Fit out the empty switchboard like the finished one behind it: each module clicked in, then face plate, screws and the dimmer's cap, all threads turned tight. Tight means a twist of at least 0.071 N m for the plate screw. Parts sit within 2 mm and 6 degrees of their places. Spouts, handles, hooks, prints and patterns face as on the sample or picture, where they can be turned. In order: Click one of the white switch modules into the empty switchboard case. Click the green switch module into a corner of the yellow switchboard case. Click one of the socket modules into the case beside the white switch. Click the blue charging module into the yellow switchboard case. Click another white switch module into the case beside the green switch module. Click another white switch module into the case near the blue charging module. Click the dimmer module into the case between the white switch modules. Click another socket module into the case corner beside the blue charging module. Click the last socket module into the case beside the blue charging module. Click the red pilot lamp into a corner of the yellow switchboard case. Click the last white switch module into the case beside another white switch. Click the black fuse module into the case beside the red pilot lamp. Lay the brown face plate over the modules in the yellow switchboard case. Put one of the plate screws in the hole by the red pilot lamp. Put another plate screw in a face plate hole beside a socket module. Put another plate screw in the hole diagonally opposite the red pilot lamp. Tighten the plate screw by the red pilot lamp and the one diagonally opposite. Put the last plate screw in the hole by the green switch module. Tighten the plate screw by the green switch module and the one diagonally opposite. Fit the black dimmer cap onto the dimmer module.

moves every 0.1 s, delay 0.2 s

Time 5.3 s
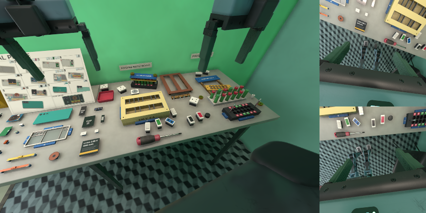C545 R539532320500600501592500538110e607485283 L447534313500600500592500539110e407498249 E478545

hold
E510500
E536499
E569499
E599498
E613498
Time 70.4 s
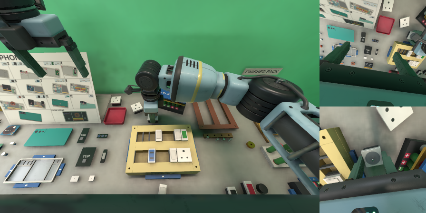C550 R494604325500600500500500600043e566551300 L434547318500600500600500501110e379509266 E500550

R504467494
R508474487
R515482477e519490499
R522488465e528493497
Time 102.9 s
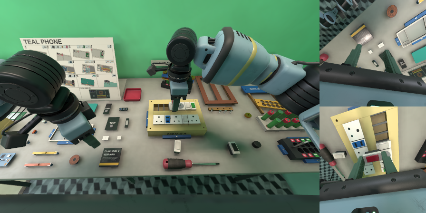C550 R510586328501600499501501600043e577543300 L449583288499600500431500573055e374532269 E500550

R480510511
R492510505
R498506501
hold
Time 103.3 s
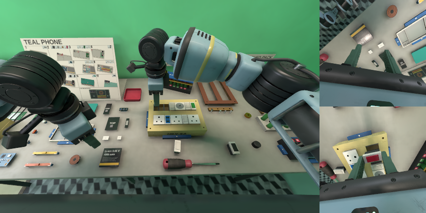C550 R498589334500600500500500600043e566544300 L449584288500600500431500573055e374532269 E500550

hold
R501507500500499500500
R501513499
R501514499
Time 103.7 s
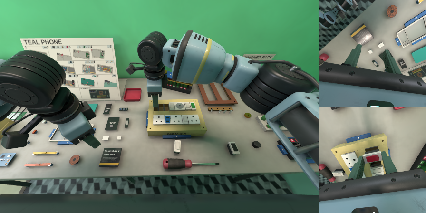C550 R497590334500600500500500600043e566544300 L449584288500600500431500573055e374532269 E500550

R500511499
R500507499
hold
hold
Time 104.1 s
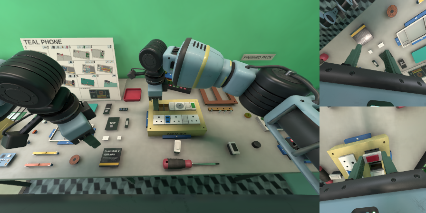C550 R498596333500600500499500600043e566547300 L448584288500600500431500573055e374532269 E500550

R500507500
R500514500
R500520500
R500521501
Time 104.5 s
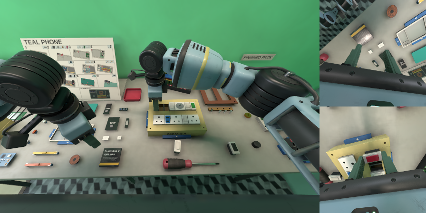C550 R498597334500600500499500600043e566549300 L448584288500600500431500573055e374532270 E500550

R500522500
R500522500
R500523500
hold
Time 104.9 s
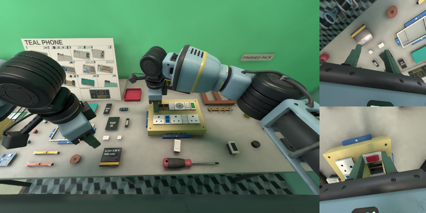C550 R497600334500600501499499600043e566550301 L448584289500600500431499573055e374532270 E500550

hold
R500516500
R500509500
R500503500
R500500500
R500499500
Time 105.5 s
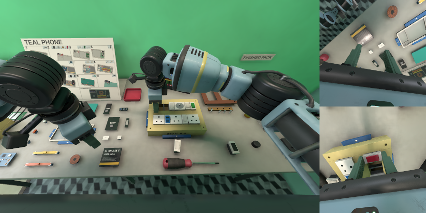C550 R498599334500600501499499600043e567550300 L448584288500600500431500573055e374532270 E500550

hold
hold
R500499500499500500512
hold
hold
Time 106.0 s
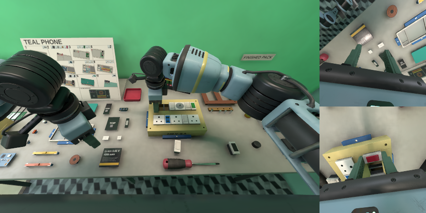C550 R498599333500600501499499600046e567550300 L448584288500600500431500573055e374532269 E500550

hold
R501496498
R503488495e504490501
R508484484500501499500
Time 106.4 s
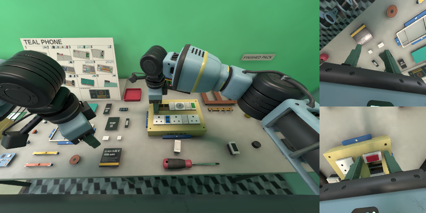C550 R498598333500600500499500600055e567549300 L448584288500600500431500573055e374532269 E500550

R515486468500503500500
R522492455500505500500
R526497448500506500500
R526500445499506500500
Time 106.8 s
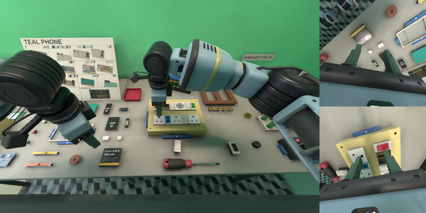C550 R504593321500600501503499600055e576547299 L448584288500600500431500573055e374532269 E500550

R525502446499506500500e531503492 L500500500
R522505453499505500500
R518509463499504500500
R512511475499503500500
